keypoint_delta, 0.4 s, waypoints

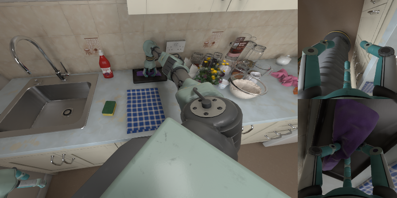R 7 564 734, -1 99 10, 12 11 -99, 36, tips 0 -28 145, 21 12 145, -21 12 145. L -424 496 3, 0 100 0, -70 0 72, 73, tips 0 45 146, 39 -22 146, -39 -22 147. Base. Head -50 50. Camera 1496, 0 77 64, 100 0 0

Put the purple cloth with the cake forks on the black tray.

R500499500499498510501500492t500497502i505502501m495502501 L500500500497500503503500496t500501500i500500500m500500500 B500500500 E501500
